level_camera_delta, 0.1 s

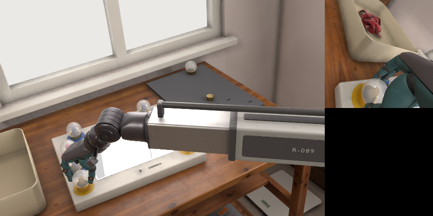R -303 709 779, -8 100 4, -95 -8 31, 42, tips 15 16 122, 25 72 123, 8 74 122, -8 29 64, -17 31 57. Base. Camera 1566, -5 54 84, 100 10 0

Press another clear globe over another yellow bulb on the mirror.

R501509499500500500485t506551476i495472491m497473489r499500499l501500501 B500500500
